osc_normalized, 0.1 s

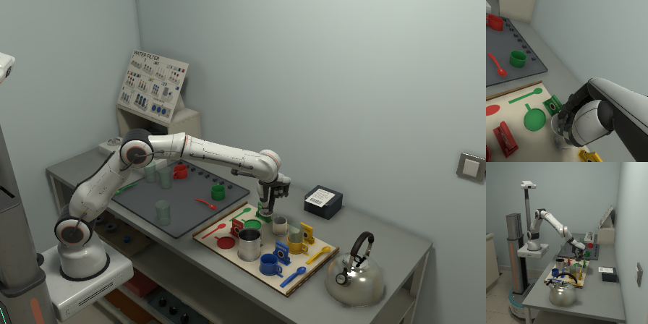R 642 -354 118, 0 2 -100, 91 40 0, 2, tips 21 50 176, 34 77 178, 8 69 176, -14 61 80, -31 59 72. Base. Camera -514 -1250 1113, 66 58 -48, 66 -75 -1

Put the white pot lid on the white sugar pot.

[0.031, -0.089, -0.010, 0.001, 0.004, -0.026, 1.00, 0.000, 0.000, 0.000, 0.000, 0.000, 0.000, 0.000, 0.000, 0.000, 0.000, 0.000, 0.000, 0.000, 0.000, 0.000, 0.000, 0.000, 0.000]
